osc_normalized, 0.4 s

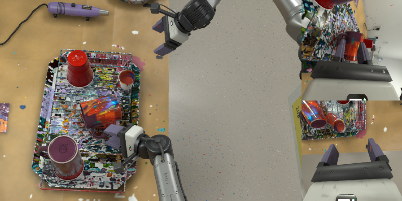R 487 -323 218, 58 5 -82, 8 -100 0, 80. L 620 -24 123, 83 -40 -40, 15 -52 84, 35. Camera 585 433 1275, -6 -45 -89, -100 -2 8

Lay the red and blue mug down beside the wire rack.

[0.000, 0.000, 0.000, 0.000, 0.000, 0.000, -0.71, -0.141, 0.020, 0.139, 0.341, -0.017, -0.193, -0.05]
